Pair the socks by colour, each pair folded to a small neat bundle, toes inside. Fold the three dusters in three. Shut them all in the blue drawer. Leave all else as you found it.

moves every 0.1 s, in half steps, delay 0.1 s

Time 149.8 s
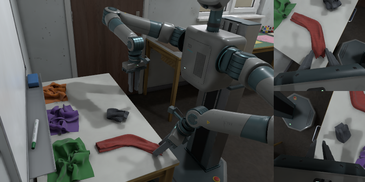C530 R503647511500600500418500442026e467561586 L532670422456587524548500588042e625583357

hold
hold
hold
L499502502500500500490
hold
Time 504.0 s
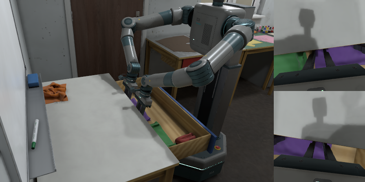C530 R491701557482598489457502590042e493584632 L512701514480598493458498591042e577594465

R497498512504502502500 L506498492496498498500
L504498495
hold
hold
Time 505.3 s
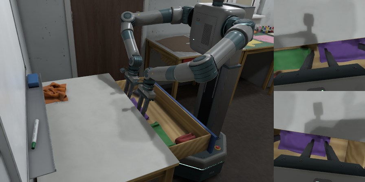C530 R494686561480598490458500591046e490571637 L516685514480598491457500590046e579583460

R522428510e497454512 L520428509498500504500
Re499478508 L511460505
hold
hold
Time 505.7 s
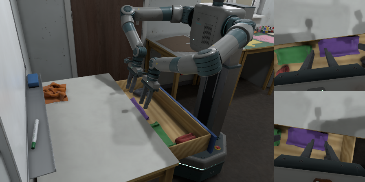C530 R497675562478597489458500591046e490565639 L519674516478597490457500590046e580578458

hold
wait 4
R503498499
hold
hold
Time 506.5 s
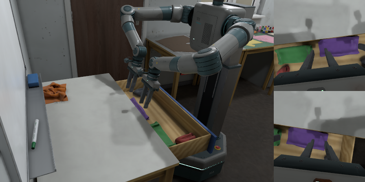C530 R497675562478597490458500591046e490565639 L519674516478597490457500590046e580578458

hold
R495522502503486493503
R489546504505474485506
R483572503507466479500
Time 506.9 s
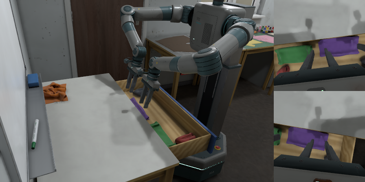C530 R497677562482598490453500588052e490567639 L519674516478597490457500590046e580578458

R481582503507466479500e504542482
R481578498505474485500
R484570497
R487558494
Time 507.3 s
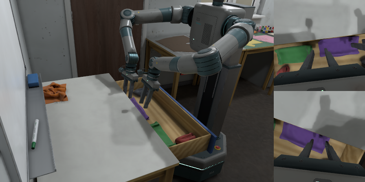C530 R493690562493599491440503580052e491573637 L519674516478597490457500590046e580578458

R492552499
R496546498
R498542499
R500536500 L502498501
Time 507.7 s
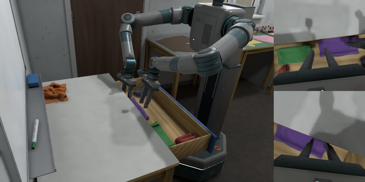C530 R492698562494599491439503579052e492579635 L519674516478597490457500590046e580578458

R502528501
hold
hold
R502502501
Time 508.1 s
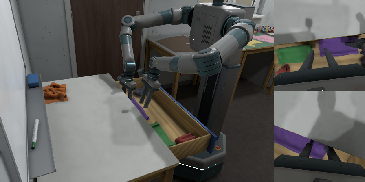C530 R492702562493599491439503579052e492582634 L519674516478597490457500590046e580578458

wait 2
R503502499500500500506
R503502499500500500511
R503502497
R506502496500500500506
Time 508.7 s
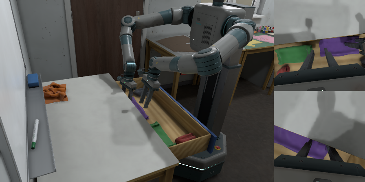C530 R492702561493599492439502579063e492582634 L519674516478597490457500590046e580578458

R507502494
R508502492500500500506
R510500493
R510500493500500500505
